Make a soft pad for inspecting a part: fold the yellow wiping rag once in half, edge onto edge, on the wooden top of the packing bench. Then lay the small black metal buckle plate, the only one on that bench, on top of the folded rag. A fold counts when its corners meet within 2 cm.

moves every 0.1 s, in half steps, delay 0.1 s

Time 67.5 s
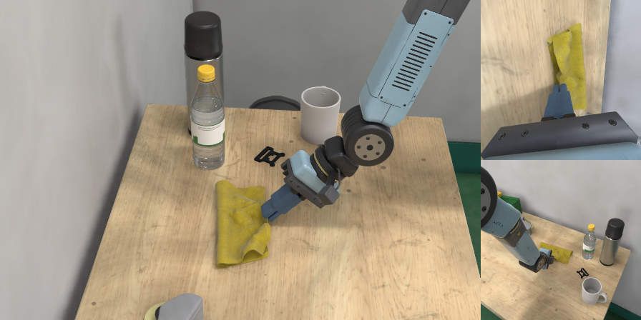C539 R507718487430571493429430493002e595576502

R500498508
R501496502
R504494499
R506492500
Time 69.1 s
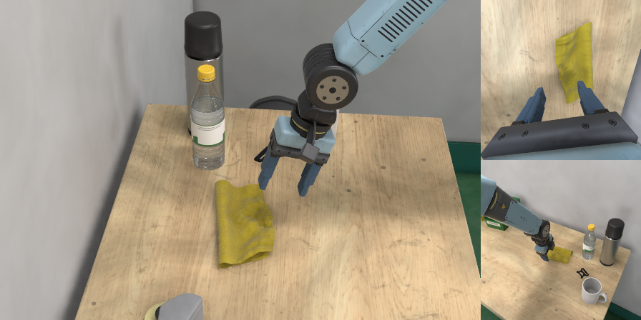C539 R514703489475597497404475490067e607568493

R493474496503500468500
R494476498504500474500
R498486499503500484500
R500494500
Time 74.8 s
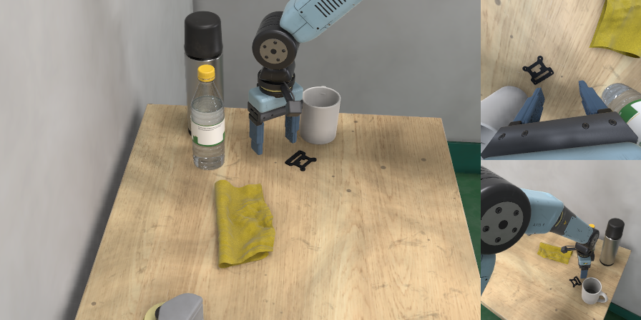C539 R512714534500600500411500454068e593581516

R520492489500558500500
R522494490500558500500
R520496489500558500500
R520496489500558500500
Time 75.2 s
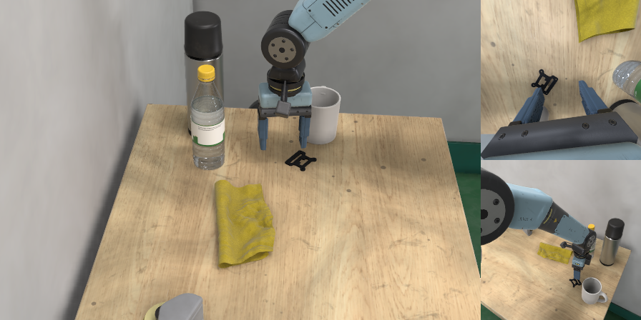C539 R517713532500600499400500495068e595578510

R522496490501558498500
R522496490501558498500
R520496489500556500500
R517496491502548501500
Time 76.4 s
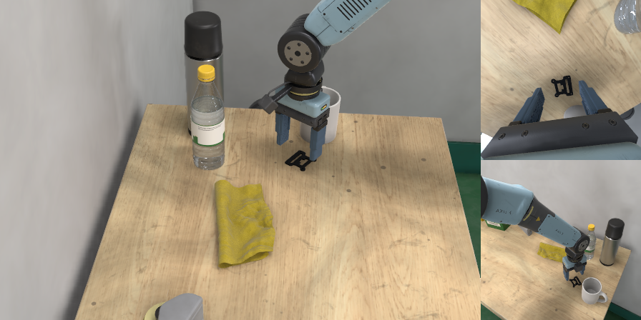C539 R524713528500600500422500562067e597575500

R498546499500502500500
R500532500
R500516500
hold
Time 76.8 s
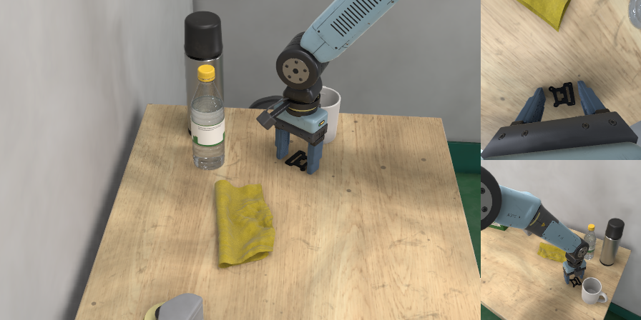C539 R523722528500600500423500563064e591579501

hold
R501498498500500500484
hold
hold
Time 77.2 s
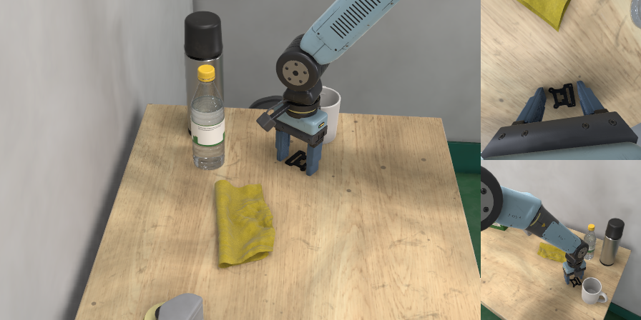C539 R523722528500600500423500563053e591579501

hold
R500498500500500500484
hold
hold
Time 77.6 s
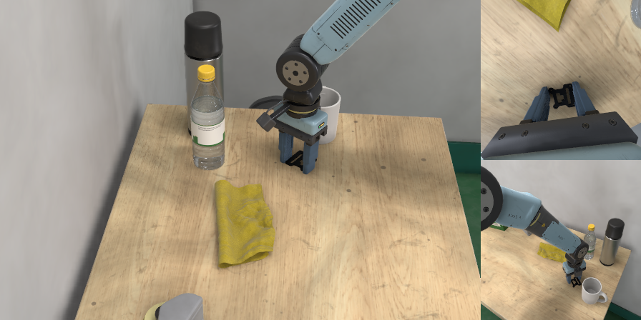C539 R523722528500600500423500563045e591579501

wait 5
R501474498
R497448495
R485428475
R471428452
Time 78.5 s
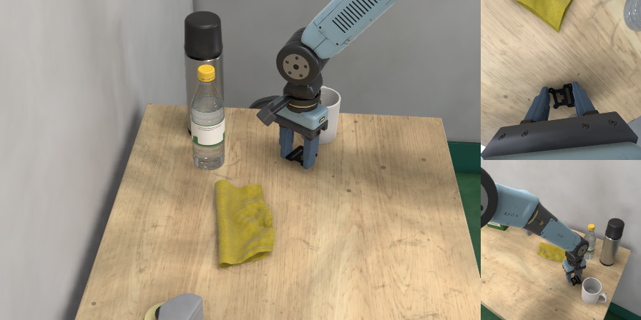C539 R523717528500600500423500563044e594577500

R457450429
R448478414
R444494406
R443496406
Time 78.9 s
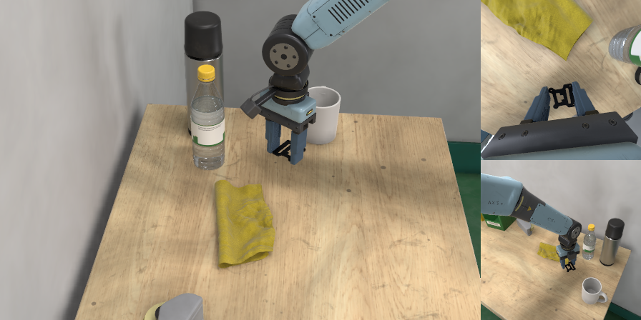C539 R515708514500600500423500563044e595575492

R443498406
R444502406
R447516411
R453536421
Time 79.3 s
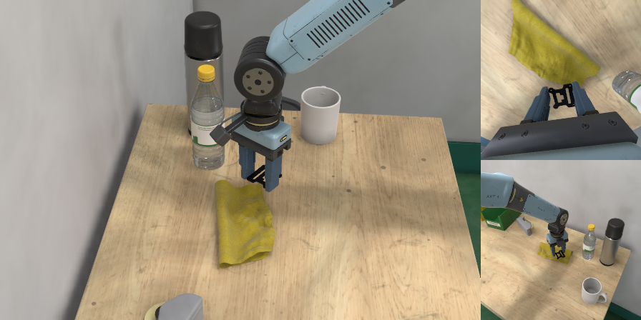C539 R503707495500600500423500563044e589580483

R467548449
R485552475
R494542492
R499530498
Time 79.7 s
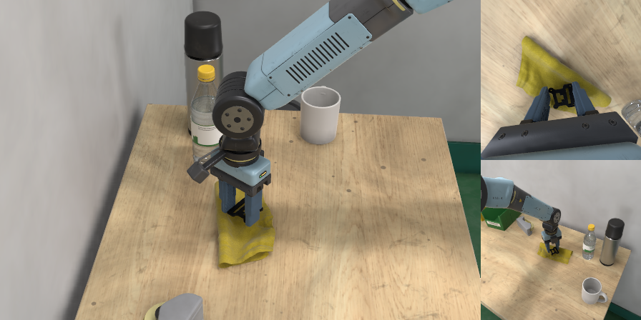C539 R496717483500600500423500563044e581587477

R502512501
hold
hold
hold
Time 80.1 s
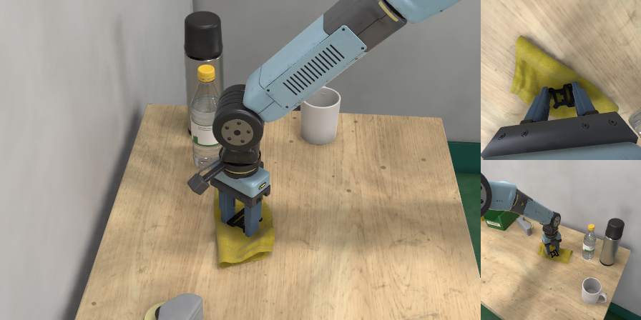C539 R496721483500600500423500563044e579589477

R500498500500500500512
hold
hold
hold
hold
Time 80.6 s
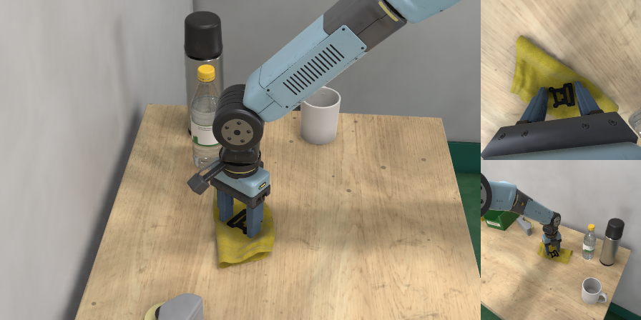C539 R496721483500600500423500563056e579589477

hold
R500494500
R500480500
R500460500
R503432503
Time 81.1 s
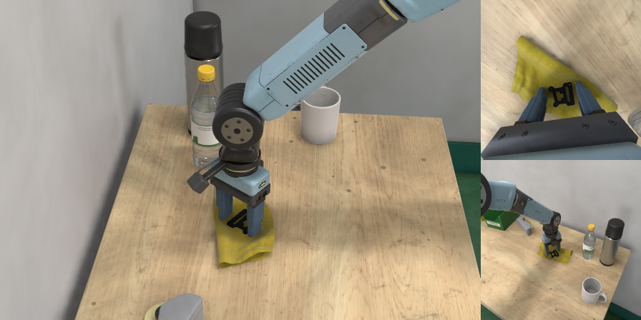C539 R496719483500600500423500563056e581588477

R508410509500500500537
R516396517
R518396522
R518412522
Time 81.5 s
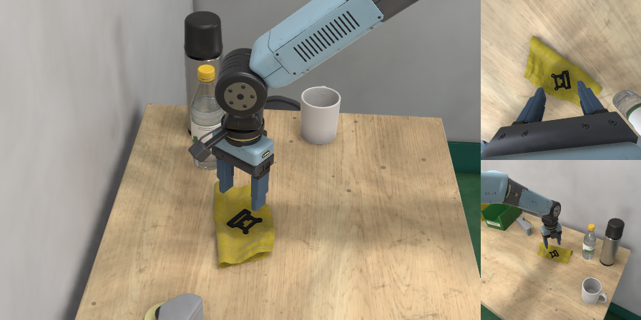C539 R498700485500600500423500563071e592578479

R516434517
R509462511
hold
hold
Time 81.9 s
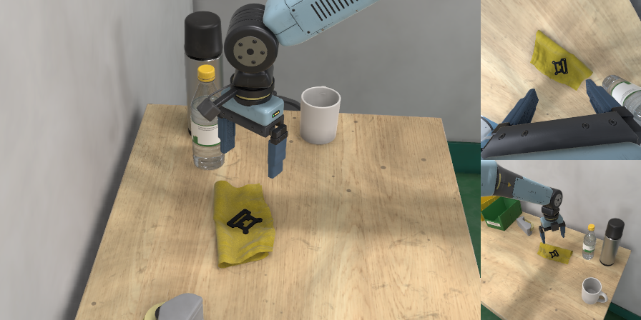C539 R500689489500600499422500563093e597575481

hold
hold
hold
hold
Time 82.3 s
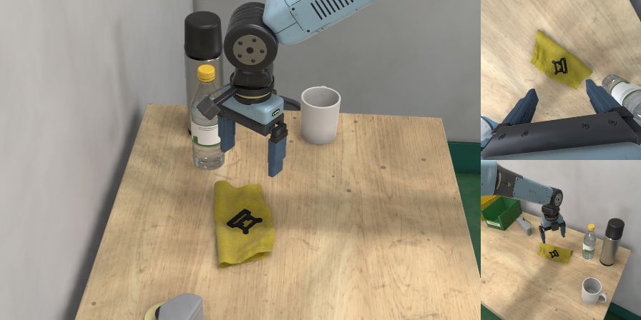C539 R500689489500600500423500563093e596575481

hold
hold
hold
hold
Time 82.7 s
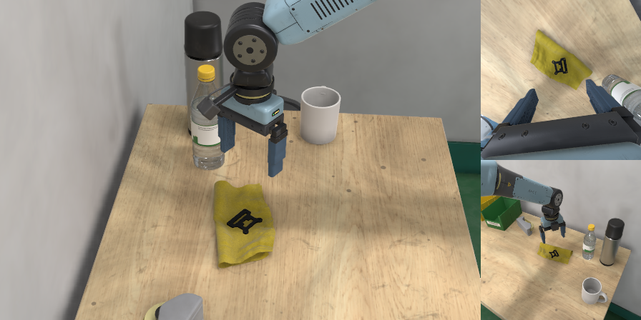C539 R500689489500600500423500563093e596575481

done
